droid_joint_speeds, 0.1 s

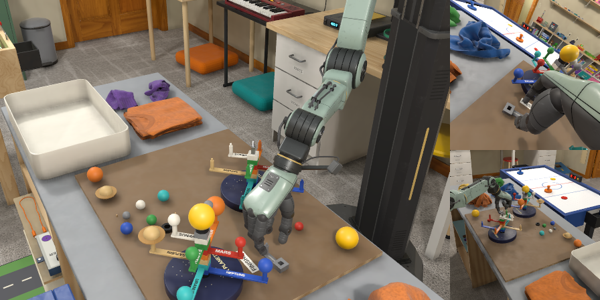R joints -55 22 73 -11 -58 32, 470 534 824, -7 12 -99, 88 48 0, 22, tips 20 28 149, 20 85 150, 8 53 89, -13 48 79. Torso joints 710. Base. Camera 691 1274 1543, -13 -84 -53, -99 16 0

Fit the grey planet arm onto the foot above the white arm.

[-0.02, 0.02, -0.05, -0.02, 0.02, 0.03, 0.81, 0.000, 0.000, 0.000, 0.000, 0.000, 0.000, 0.000, 0.000, 0.000, 0.000, 0.000, 0.000, 0.000, 0.000, 0.000, 0.00]
